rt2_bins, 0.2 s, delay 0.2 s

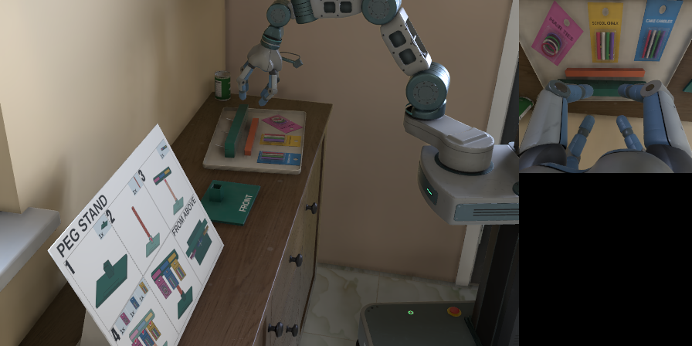R 622 -309 158, 27 -4 -96, 78 60 20, 64, tips 0 -41 157, 42 0 158, 0 42 158, -42 0 158. Base. Camera 717 1567 931, -5 -87 -49, -100 5 2

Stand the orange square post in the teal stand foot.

0 128 131 113 127 129 128 169 128 132 128 123 128 128 128 123 128 133 128 128 128 128 128
